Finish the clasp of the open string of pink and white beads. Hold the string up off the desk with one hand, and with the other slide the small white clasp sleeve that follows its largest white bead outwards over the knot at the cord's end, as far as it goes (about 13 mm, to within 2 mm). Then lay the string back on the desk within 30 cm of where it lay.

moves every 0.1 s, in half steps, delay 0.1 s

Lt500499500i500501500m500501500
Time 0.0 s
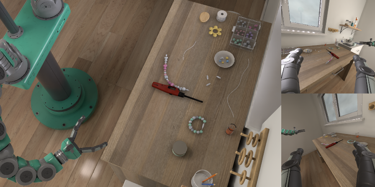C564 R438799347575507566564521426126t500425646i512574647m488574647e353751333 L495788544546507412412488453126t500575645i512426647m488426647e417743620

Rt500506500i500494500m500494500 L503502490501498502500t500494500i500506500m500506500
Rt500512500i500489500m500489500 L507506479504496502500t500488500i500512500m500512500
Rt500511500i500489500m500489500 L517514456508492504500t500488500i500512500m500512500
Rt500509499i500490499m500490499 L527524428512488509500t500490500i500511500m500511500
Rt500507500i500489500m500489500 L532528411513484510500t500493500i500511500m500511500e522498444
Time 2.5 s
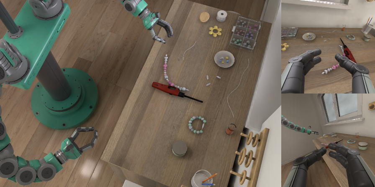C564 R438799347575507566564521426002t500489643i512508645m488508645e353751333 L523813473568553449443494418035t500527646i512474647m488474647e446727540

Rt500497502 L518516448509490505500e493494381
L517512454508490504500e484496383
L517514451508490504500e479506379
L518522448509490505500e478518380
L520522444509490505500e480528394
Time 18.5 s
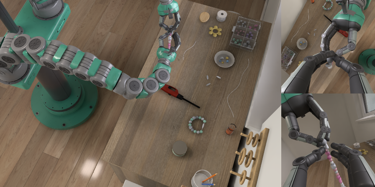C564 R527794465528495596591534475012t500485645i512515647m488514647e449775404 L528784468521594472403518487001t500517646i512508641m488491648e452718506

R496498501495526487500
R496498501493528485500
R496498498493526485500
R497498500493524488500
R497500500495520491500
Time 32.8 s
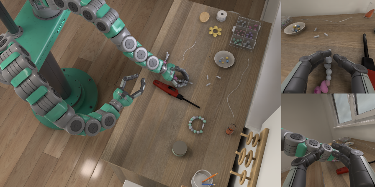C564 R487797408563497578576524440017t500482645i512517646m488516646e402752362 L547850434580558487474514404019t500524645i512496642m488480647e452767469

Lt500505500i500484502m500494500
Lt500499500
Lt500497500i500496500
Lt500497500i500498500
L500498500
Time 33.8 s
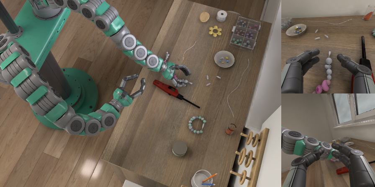C564 R487797408562497578576524440017t500482645i512517646m488516646e402752362 L547846434580558487474514404045t500532645i512470646m488470647e452763470

L482424499
L482436499
L486448498
L492466499
L496482501
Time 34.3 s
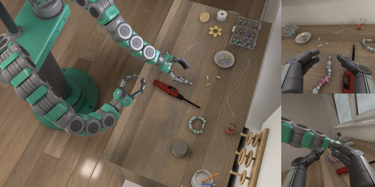C564 R487797408562497578576524440017t500482645i512517646m488516646e402752362 L542828433580558487474514404045t500532645i512470646m488470647e448748473

L498492501
hold
hold
hold
hold
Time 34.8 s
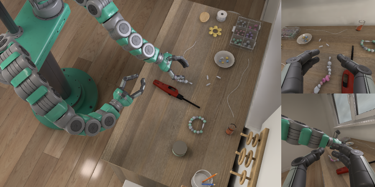C564 R487797408563497578576524440017t500482645i512517646m488516646e402752362 L542826434580558487474514404045t500532645i512470646m488470647e447746474

hold
hold
hold
hold
hold
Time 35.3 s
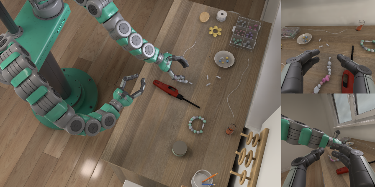C564 R487797408563497578576524440017t500482645i512517646m488516646e402752362 L542826434580558487474514404045t500532645i512470646m488470647e447746474

done
